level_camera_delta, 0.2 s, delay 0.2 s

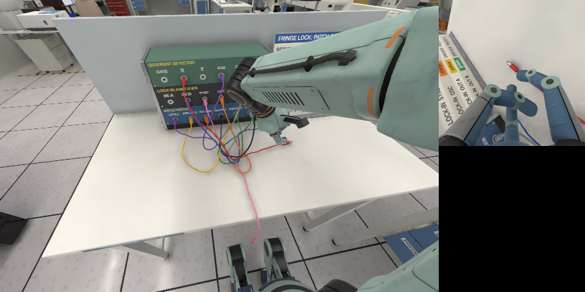R 214 341 353, 62 77 17, -74 64 -20, 26, tips 0 28 103, 15 9 147, -15 8 146. Base. Head -9 49. Camera 1276, 0 75 66, 100 0 0

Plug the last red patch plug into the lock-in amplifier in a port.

R532547517501499499499t500500500i500500500m500500500 B500500500 E499500
